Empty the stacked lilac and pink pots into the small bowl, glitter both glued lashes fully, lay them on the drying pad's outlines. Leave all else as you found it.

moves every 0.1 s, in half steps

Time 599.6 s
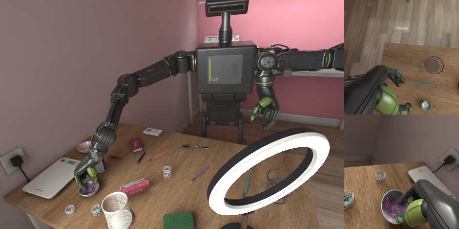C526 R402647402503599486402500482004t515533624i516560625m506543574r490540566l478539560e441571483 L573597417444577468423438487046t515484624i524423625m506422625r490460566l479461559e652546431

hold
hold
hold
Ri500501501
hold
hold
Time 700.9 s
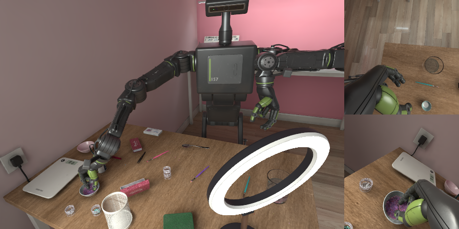C526 R405647400495599484406500534005t515533625i515562626m506544572r490541565l479539558e452574470 L573597417444577468423438487046t515484624i524423625m506422625r490460566l479461559e652546431

R501490503
R500490504498502499500
R501490503496504500500
R501488503496506500500
R500488504496510500500
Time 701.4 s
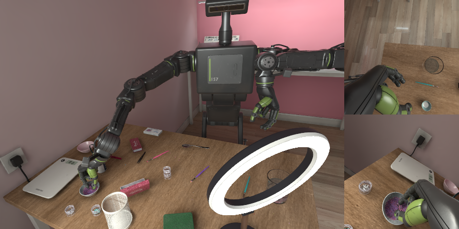C526 R404645400494598482407501536005t515533625i515562626m506544572r490541565l479539558e451573471 L573597417444577468423438487046t515484624i524423625m506422625r490460566l479461559e652546431

R500488506494512500500
R501488507493512501500
R502488505495514502500
R502488505495514502500
R504488506494514504500
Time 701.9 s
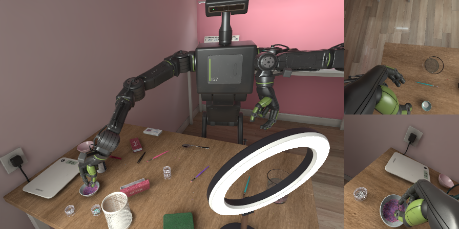C526 R404642401491597478412502547005t515533625i515562626m506544572r490541565l479539558e450572471 L573597417444577468423438487046t515484624i524423625m506422625r490460566l479461559e652546431

R503488508494516504500
R502488505494516504500
R502488505494516504500
R502490505495514502500
R503492503497508501500
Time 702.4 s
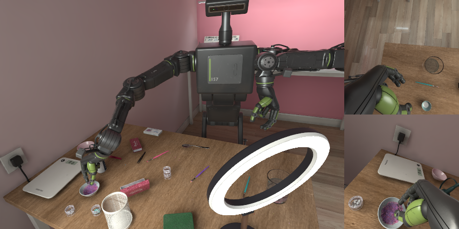C526 R404640402484595474420502559005t515533625i515562626m506544572r490541565l479539558e450572471 L573597417444577468423438487046t515484624i524423625m506422625r490460566l479461559e652546431

hold
hold
R501498503
hold
hold
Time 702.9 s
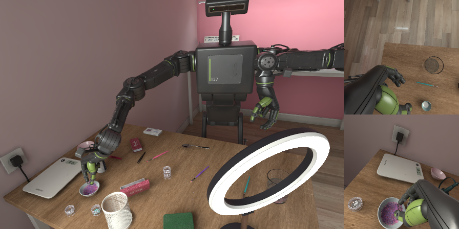C526 R404640402483595475420502560005t515533625i515562626m506544572r490541565l479539558e451572471 L573597417444577468423438487046t515484624i524423625m506422625r490460566l479461559e652546431

R503502499494504504500
R503506497488508508500
R506510496487510510500
R503510497487510510500
R504508495487510510500
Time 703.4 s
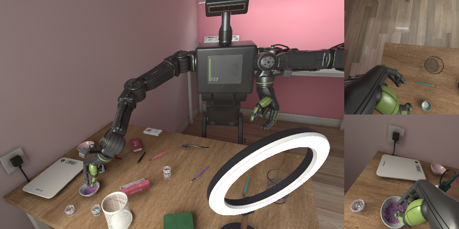C526 R404642401475591468425503566005t515533625i515562626m506544572r490541565l479539558e451574471 L573597417444577468423438487046t515484624i524423625m506422625r490460566l479461559e652546431

R504506495489510511500
R503508497490508509500
R503508497491506507500
R503506499493504506500
R500504500
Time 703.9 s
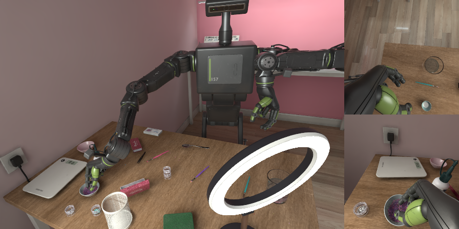C526 R404645399466586462429503570005t515533625i515562626m506544572r490541565l479539558e453577470 L573597417444577468423438487046t515484624i524423625m506422625r490460566l479461559e652546431

R499504502499502502500
R502504501
hold
hold
hold
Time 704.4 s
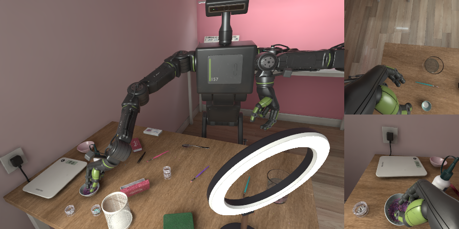C526 R404646399465586462430503571005t515533625i515562626m506544572r490541565l479539558e455578469 L573597417444577468423438487046t515484624i524423625m506422625r490460566l479461559e652546431

hold
R501498503
hold
R502500505
R502500505
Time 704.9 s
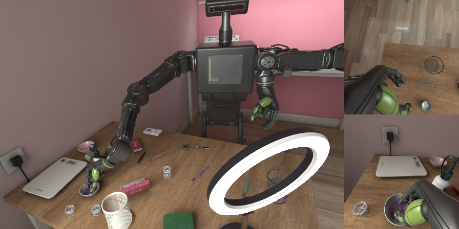C526 R404646399465586462430503571005t515533625i515562626m506544572r490541565l479539558e454578469 L573597417444577468423438487046t515484624i524423625m506422625r490460566l479461559e652546431

R502500505
hold
R505498504
R505498504
R505498504
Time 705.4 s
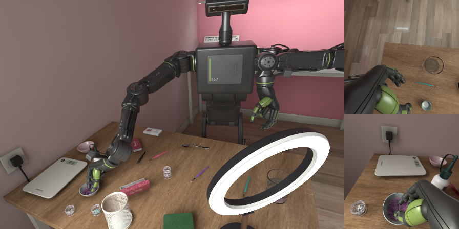C526 R405647400465586462430503571005t515533625i515562626m506544572r490541565l479539558e454578470 L573597417444577468423438487046t515484624i524423625m506422625r490460566l479461559e652546431

R502498505
R504498506
Re500492500
R505496504
R505496504
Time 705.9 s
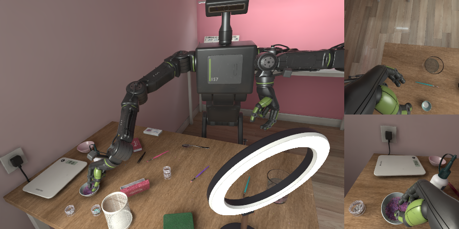C526 R406647401465586462430503571005t515533625i515562626m506544572r490541565l479539558e453577470 L573597417444577469423438487046t515484624i524423625m506422625r490460566l479461559e652546431

R504496506
R504496506
hold
hold
hold
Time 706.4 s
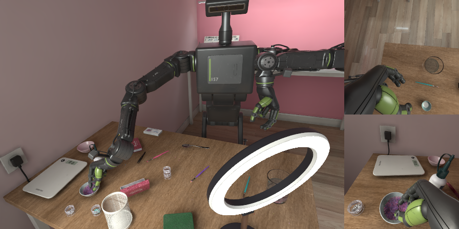C526 R406647401465586462430503571005t515533625i515562626m506544572r490541565l479539558e452577471 L573597417444577468423438487046t515484624i524423625m506422625r490460566l479461559e652546431

hold
hold
hold
hold
hold
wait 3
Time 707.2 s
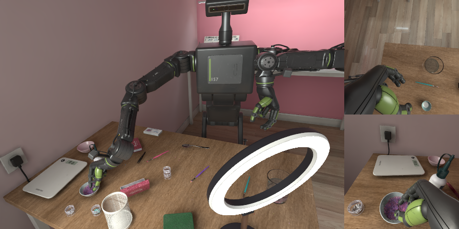C526 R406647401465586462430503571005t515533625i515562626m506544572r490541565l479539558e452577471 L573597417444577468423438487046t515484624i524423625m506422625r490460566l479461559e652546431

hold
R504498502498498499500
R504498502497498497500
R502498501497500497500
hold
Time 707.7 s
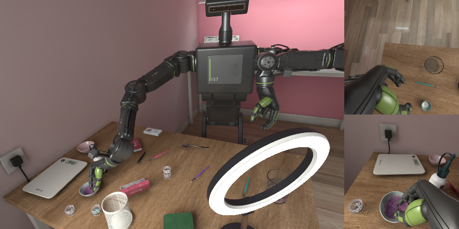C526 R406647401467586460429505570005t515533625i515562626m506544572r490541565l479539558e451576471 L573597417444577468423438487046t515484624i524423625m506422625r490460566l479461559e652546431

R503498499498500499500
R503498499497500497500
hold
R500496500
R498496499
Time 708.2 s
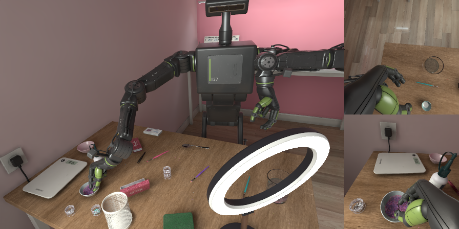C526 R407647401468586459429507570005t515533625i515562626m506544572r490541565l479539558e451576472 L573597417444577468423438487046t515484624i524423625m506422625r490460566l479461559e652546431

R499498497
hold
R500498500
R497496501
R497496501
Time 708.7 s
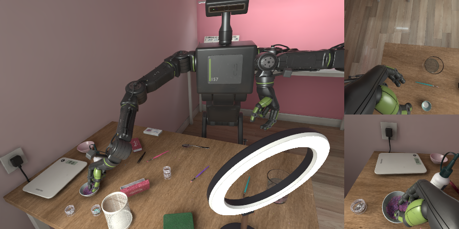C526 R406647400468586459429507571005t515533625i515562626m506544572r490541565l479539558e452577471 L573597417444577468423438487046t515484624i524423625m506422625r490460566l479461559e652546431

R498498499
R500498500501500503500
R499496502
R497496501
hold
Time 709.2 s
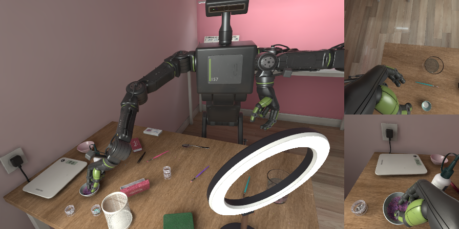C526 R405647400467585460429506571005t515533625i515562626m506544572r490541565l479539558e453577470 L573597417444577468423438487046t515484624i524423625m506422625r490460566l479461559e652546431

hold
hold
hold
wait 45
R503498503
R505498504502500501500
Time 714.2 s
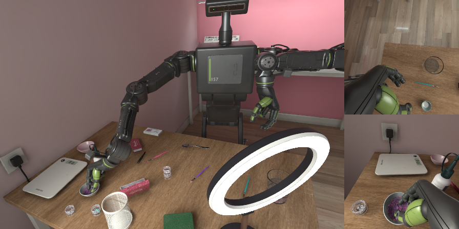C526 R405647400467585460429506571005t515533625i515562626m506544572r490541565l479539558e453577470 L573597417444577468423438487046t515484624i524423625m506422625r490460566l479461559e652546431

R504496506
R504496506
R504496506
R504498506
R505496504
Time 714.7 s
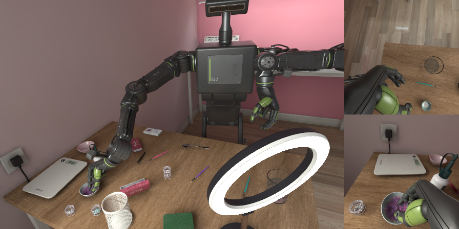C526 R405647401467586461429505571005t515533625i515562626m506544572r490541565l479539558e452577471 L573597417444577468423438487046t515484624i524423625m506422625r490460566l479461559e652546431

R507496505
hold
hold
hold
R501496503
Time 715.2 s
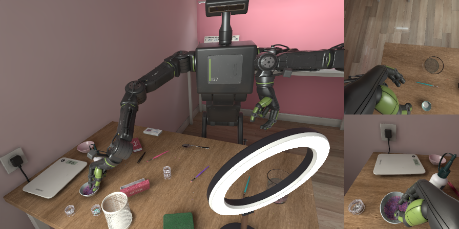C526 R406647401467586461429505571005t515533625i515562626m506544572r490541565l479539558e452577471 L573597417444577468423438487046t515484624i524423625m506422625r490460566l479461559e652546431

R501492503
R499490502
R500490500
R500490500502502496500
R500490500502500494500
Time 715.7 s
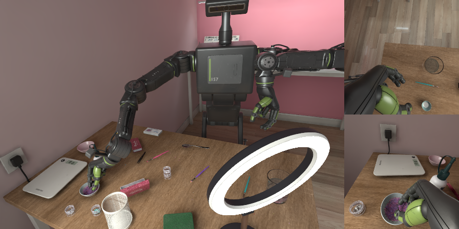C526 R406645401468587461430506571005t515533625i515562626m506544572r490541565l479539558e451576471 L573597417444577468423438487046t515484624i524423625m506422625r490460566l479461559e652546431

R499488502505498493500
R499486502506498491500
R499486502506496490500
R498488499505492487500
R496486500507490483500
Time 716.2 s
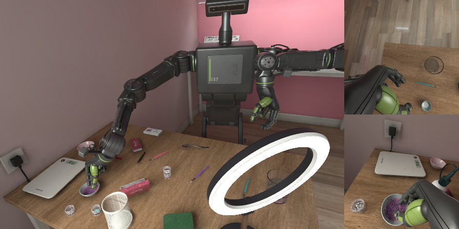C526 R405643401479591465427509568005t515533625i515562626m506544572r490541565l479539558e451574471 L573597417444577468423438487046t515484624i524423625m506422625r490460566l479461559e652546431

R496486500509488482500
R496486500509486482500
R496486498508486481500
R496486500504486480500
R497488501501486481500
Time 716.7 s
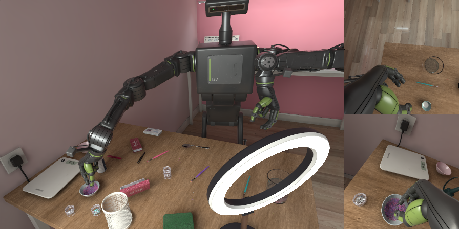C526 R405640400501595469421519559005t515533625i515562626m506544572r490541565l479539558e451572470 L573597417444577469423438487046t515484624i524423625m506422625r490460566l479461559e652546431

R497488503499488480500
R497490503497488481500
R497490503493486480500
R497490503493486480500
R497490503493488480500
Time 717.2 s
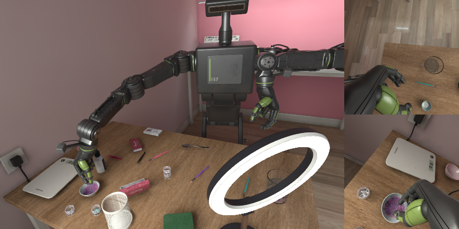C526 R404638401522592467420537547005t515533625i515562626m506544572r490541565l479539558e449571472 L573597417444577468423438487046t515484624i524423625m506422625r490460566l479461559e652546431

R497492503492488482500
R499494502496492490500
hold
hold
R503496503500500500500
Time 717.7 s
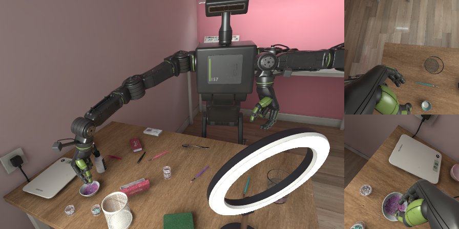C526 R404638400530589466421543543005t515533625i515562626m506544572r490541565l479539558e450571471 L573597417444577468423438487046t515484624i524423625m506422625r490460566l479461559e652546431

hold
hold
hold
hold
hold
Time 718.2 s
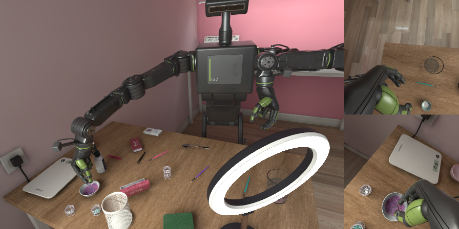C526 R404638401530589466421543543005t515533625i515562626m506544572r490541565l479539558e450571471 L573597417444577468423438487046t515484624i524423625m506422625r490460566l479461559e652546431

hold
hold
hold
R504496500503496514500
R507498499508490527500
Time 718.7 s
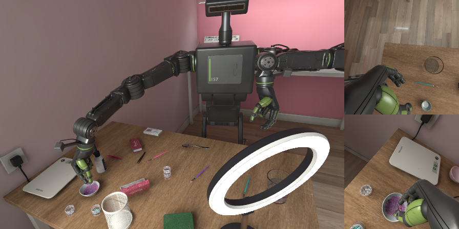C526 R404638400525592468417537541005t515533625i515562626m506544572r490541565l479539558e449571472 L573597417444577468423438487046t515484624i524423625m506422625r490460566l479461559e652546431

R508498501511488532500
R509498499510490534500e496492505
R509498499508490533500e498492499
R510496497509490532500
R509498499511490532500
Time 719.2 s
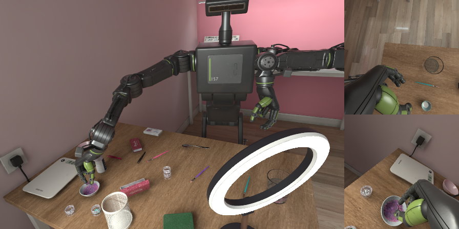C526 R404638400501597477407509536005t515533625i515562626m506544572r490541565l479539558e447570474 L573597417444577468423438487046t515484624i524423625m506422625r490460566l479461559e652546431

R509498499508488533500
R506500500508490533500
R506500502508492533500
R508500501508490533500
R508500501505490535500
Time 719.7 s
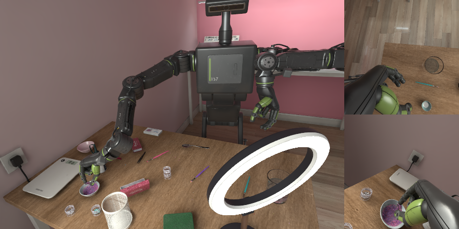C526 R405638400468594485407473525005t515533625i515562626m506544572r490541565l479539558e449571472 L573597417444577469423438487046t515484624i524423625m506422625r490460566l479461559e652546431

R508500501505490535500e514508486
R508500501506490533500
R508500501506490533500
R507502503508490533500
R506502500507490535500
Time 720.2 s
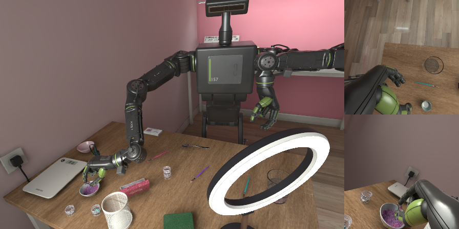C526 R406639400442580486419443513005t515533625i515562626m506544572r490541565l479539558e453575469 L573597417444577468423438487046t515484624i524423625m506422625r490460566l479461559e652546431

R506500502506492533500
R506500502503494519500
R501498503500498506500
hold
hold
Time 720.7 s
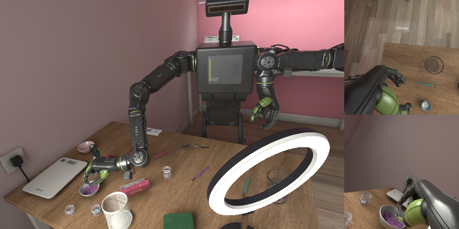C526 R406639400433572485426433510005t515533625i515562626m506544572r490541565l479539558e456578468 L573597417444577468423438487046t515484624i524423625m506422625r490460566l479461559e652546431

hold
hold
hold
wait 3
R502484501
R502472501
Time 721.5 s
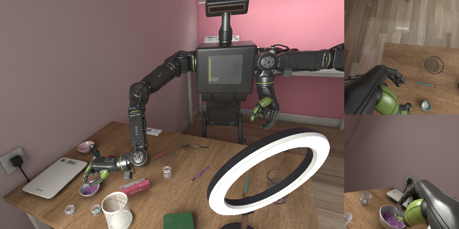C526 R406638400433573486426433509005t515533625i515562626m506544572r490541565l479539558e455578468 L573597417444577469423438487046t515484624i524423625m506422625r490460566l479461559e652546431

R503466503
R502464505500502500500e491474501
R507464505501504498500
R512462507502506496500
R515460510502508494500
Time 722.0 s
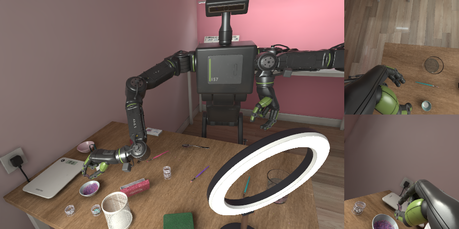C526 R407629400434574488425435511005t515533625i515562626m506544572r490541565l479539558e452571469 L573597417444577468423438487046t515484624i524423625m506422625r490460566l479461559e652546431

R519458512502510494500
R523458514503512493500
R524456514501514492500
R524456514501514492500
R523460514501512492500e503474493
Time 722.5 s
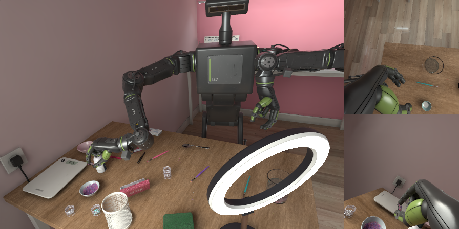C526 R413618404438579496422440519005t515533625i515562626m506544572r490541565l479539558e450564470 L573597417444577469423438487046t515484624i524423625m506422625r490460566l479461559e652546431

R514474508502508496500e506484491
hold
hold
hold
hold
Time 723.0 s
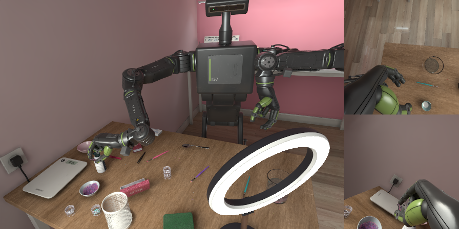C526 R415615405440580499422441521005t515533625i515562626m506544572r490541565l479539558e451562469 L573597417444577468423438487046t515484624i524423625m506422625r490460566l479461559e652546431

hold
hold
R499498502
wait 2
R501498503
hold
B497501500
B490506500
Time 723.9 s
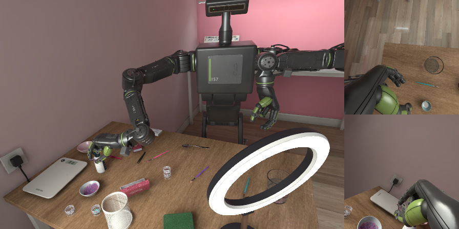C526 R415616405440580499422441521005t515533625i515562626m506544572r490541565l479539558e451562470 L573597417444577469423438487046t515484624i524423625m506422625r490460566l479461559e652546431

B479512500
B468518501
B459523501
B452527501
B447530501
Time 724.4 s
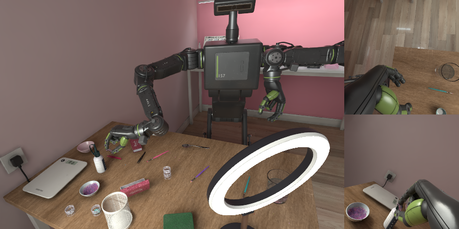C526 R429615421440580498422441521005t515533625i515562626m506544572r490541565l479539558e464562485 L587597434444577468423438487046t515484624i524423625m506422625r490460566l479461559e667546448

B445530501
B446530501
B448529501
B454526501
B461522501
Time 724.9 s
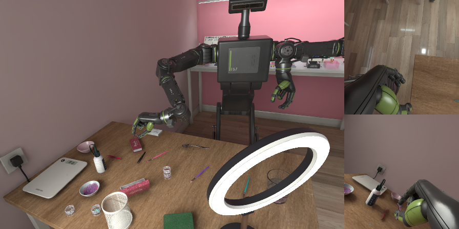C526 R452615445440580498422441521005t515533625i515562626m506544572r490541565l479539558e487562509 L610597459444577468423438486046t515484624i524423625m506422625r490460566l479461559e688546472

B470517501
B481511500
B491505500
hold
hold
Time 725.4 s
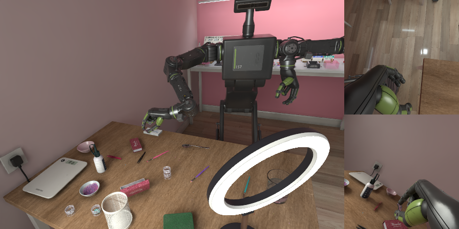C526 R460615453439580498422441520005t515533625i515562626m506544572r490541565l479539558e495562517 L618597467444577468423438486046t515484624i524423625m506422625r490460566l479461559e696546481

hold
hold
hold
hold
hold
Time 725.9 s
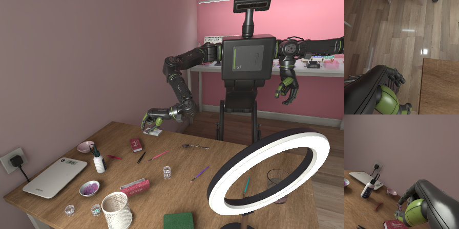C526 R459615453440580498422441520005t515533625i515562626m506544572r490541565l479539558e494562517 L617597466444577468423438486046t515484624i524423625m506422625r490460566l479461559e696546481

hold
hold
R493510527499506493500
R483524552496512488500
R480530561495514485500
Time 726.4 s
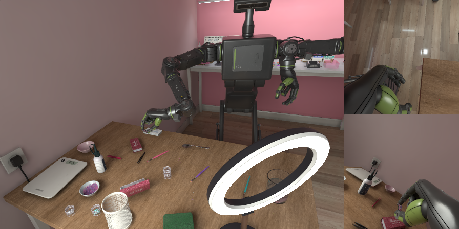C526 R457618458443582500420445524005t515533625i515562626m506544572r490541565l479539558e491563521 L617597466444577468423438486046t515484624i524423625m506422625r490460566l479461559e696546481

R482530560496512483500
R483530558496514483500
R485530559496516483500
R488528560496516483500e476500538
R490526561495516481500
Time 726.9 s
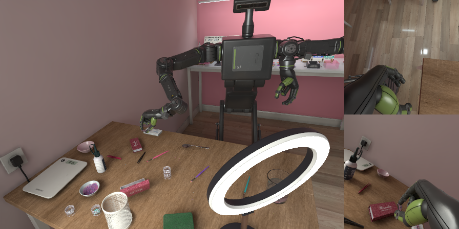C526 R453628474457590503417459538005t515533625i515562626m506544572r490541565l479539558e483564532 L617597466444577468423438486046t515484624i524423625m506422625r490460566l479461559e696546481

R494524562496518479500
R500522565496520477500
R507518561495520476500
R513514557493520475500
R519510553493522474500
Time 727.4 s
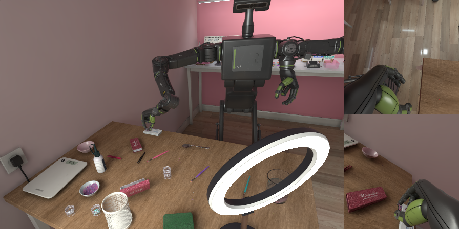C526 R454634489476597503418478553005t515533625i515562626m506544572r490541565l479539558e477565545 L617597466444577468423438486046t515484624i524423625m506422625r490460566l479461559e696546481

R525504551495522474500
R531500547495522474500e488490540
R532498543495522476500e489490537
R522498526497514486500e494494519
hold
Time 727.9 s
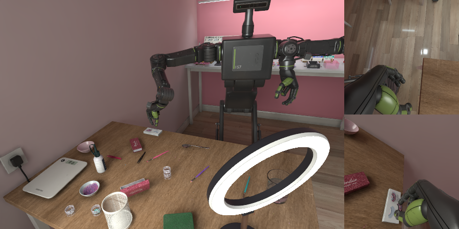C526 R462636502500600500428500569005t515533625i515562626m506544572r490541565l479539558e474563555 L617597466444577468423438486046t515484624i524423625m506422625r490460566l479461559e696546481

hold
hold
hold
hold
R504496502
